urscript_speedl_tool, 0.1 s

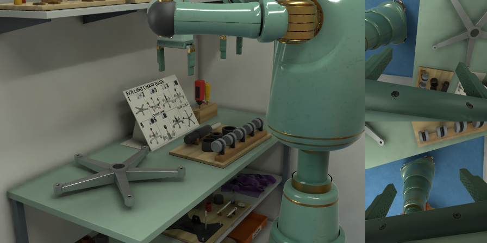R 183 284 1729, 0 100 0, 58 0 81, 110. L -26 283 1429, 0 100 1, -79 0 62, 110. Base. Camera 750, -1 31 95, 100 2 0

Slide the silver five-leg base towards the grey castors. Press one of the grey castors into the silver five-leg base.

speedl(in_tool([0.004, 0.002, 0.113, 0.00, 0.00, 0.00]), a=5) # right
rq_move(0) # right
speedl(in_tool([0.002, -0.009, 0.113, 0.00, 0.00, 0.00]), a=5) # left
rq_move(0) # left
set_base([0.000, 0.000, 0.00])
